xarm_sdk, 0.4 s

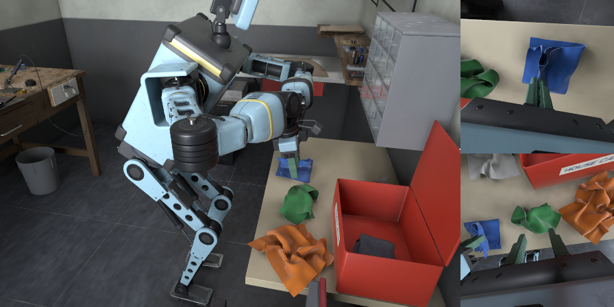R 428 -277 147, 24 5 -97, 4 -100 -5, 45. L 430 -78 67, 18 -3 -98, 18 98 0, 3. Base. Camera 430 -1146 672, -19 85 -49, 97 22 0
right.set_servo_cartesian([427.6, -277.3, 146.9, -177.3, -13.9, 1.4])
right.set_gripper_position(348)
left.set_servo_cartesian([430.0, -78.1, 67.1, 179.8, 10.6, 169.6])
left.set_gripper_position(20)
base.move(0.0, 0.0, 0.0)

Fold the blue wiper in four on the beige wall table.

right.set_servo_cartesian([428.0, -294.5, 147.0, -175.1, -14.0, 1.3])
left.set_servo_cartesian([427.8, -93.8, 41.7, 170.0, 8.2, 168.2])
left.set_gripper_position(0)
base.move(-0.2, 0.0, 0.0)
